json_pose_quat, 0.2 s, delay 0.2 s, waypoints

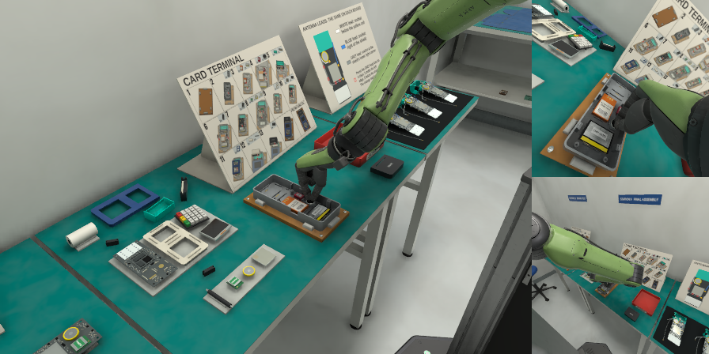R 222 -452 859, 0 2 -100, 19 -98 -2, 0, tips 13 41 124, 17 50 125, 7 44 72, -10 40 64. Base. Camera 797 67 1443, -53 -63 -57, -76 65 0
{"arm": {"position": [0.222, -0.452, 0.859], "rotation": [0.010, -0.995, -0.098, 0.001], "gripper": 0.000, "thumb": [0.013, 0.041, 0.124], "index": [0.017, 0.050, 0.125], "middle": [0.007, 0.044, 0.072], "ring": [-0.010, 0.040, 0.064]}, "base": [0.000, 0.000, 0.000]}

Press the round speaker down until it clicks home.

{"arm": {"position": [0.222, -0.452, 0.853], "rotation": [0.011, -0.995, -0.096, 0.000], "thumb": [0.016, 0.054, 0.120], "index": [0.019, 0.039, 0.120], "middle": [0.007, 0.044, 0.068], "ring": [-0.010, 0.040, 0.060]}, "base": [0.001, 0.000, 0.000]}
